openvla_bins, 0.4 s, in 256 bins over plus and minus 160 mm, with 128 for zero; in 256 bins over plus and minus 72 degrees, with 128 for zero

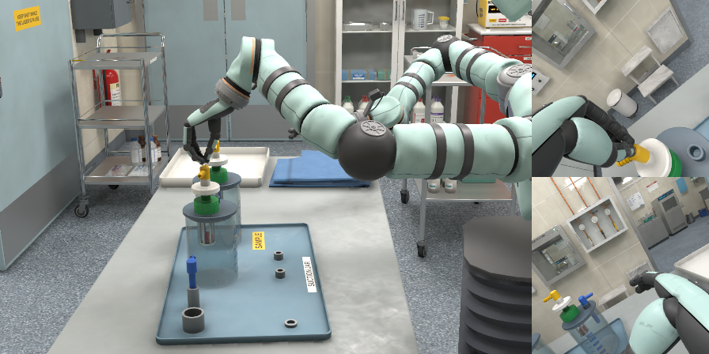R 110 -88 1632, -56 48 -68, -82 -16 56, 81, tips 13 -28 91, 18 107 92, 3 108 93. L -112 -36 1318, 2 95 30, 100 -4 7, 0, tips 12 -37 104, 17 -45 105, 3 -45 105. Base. Camera 620, -2 -95 -30

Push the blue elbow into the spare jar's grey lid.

126 131 124 128 128 128 255 128 128 128 128 128 128 128 128 128 128 126 127 128 128 128 0 128 128 128 128 128 128 128 127 128 128 128 128
